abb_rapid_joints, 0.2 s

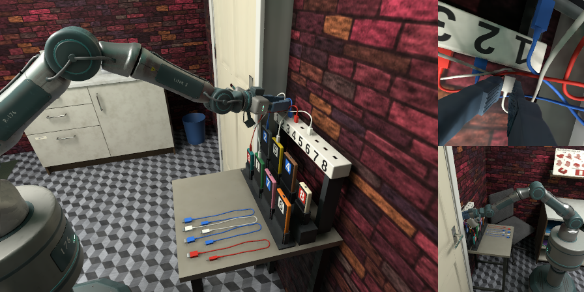R joints -8 49 75 -12 -21 12, 930 142 1031, 95 21 -23, -21 98 3, 14. Torso joints 104. Base. Camera 559 -602 1360, 15 84 -52, 97 -22 -6
MoveAbsJ [-7.7,49.1,74.6,-12.3,-21.1,12.2], vmax, fine, tool0;
g_MoveTo 13.7;
Set_torso [104.2];
Set_base [0.0,0.0,0.0];

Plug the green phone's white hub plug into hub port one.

MoveAbsJ [-7.5,49.4,74.4,-14.8,-21.1,14.5], vmax, fine, tool0;
g_MoveTo 0.5;
Set_base [0.1,0.1,0.0];
